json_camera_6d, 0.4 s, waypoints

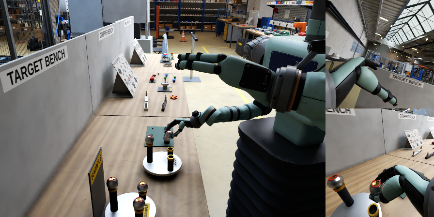R 32 115 1137, -69 71 -15, -52 -34 78, 32, tips 12 16 105, 20 60 105, 5 61 105. L 73 -66 427, -47 -13 87, 85 22 49, 81, tips 13 10 103, 18 -89 104, 3 -89 105. Base. Camera 672, 2 -92 -39
{"right": {"position": [0.032, 0.115, 1.137], "rotation": [-0.499, -0.620, -0.605, -0.523, -0.341, 0.781], "gripper": 0.032, "thumb": [0.012, 0.016, 0.105], "index": [0.020, 0.060, 0.105], "middle": [0.005, 0.061, 0.105]}, "left": {"position": [0.073, -0.066, 0.427], "rotation": [0.256, -0.967, -0.009, 0.846, 0.219, 0.487], "gripper": 0.081, "thumb": [0.013, 0.010, 0.103], "index": [0.018, -0.089, 0.104], "middle": [0.003, -0.089, 0.105]}, "base": [0.000, 0.000, 0.000]}

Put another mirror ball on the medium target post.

{"right": {"position": [0.034, 0.144, 1.039], "rotation": [-0.419, -0.582, -0.697, -0.691, -0.294, 0.660], "gripper": 0.017, "thumb": [0.014, 0.031, 0.102], "index": [0.019, 0.053, 0.104], "middle": [0.005, 0.054, 0.104]}, "left": {"position": [0.073, -0.066, 0.427], "rotation": [0.255, -0.967, -0.010, 0.846, 0.219, 0.487], "gripper": 0.081, "thumb": [0.013, 0.010, 0.103], "index": [0.018, -0.089, 0.104], "middle": [0.003, -0.089, 0.105]}, "base": [0.000, 0.000, 0.000]}
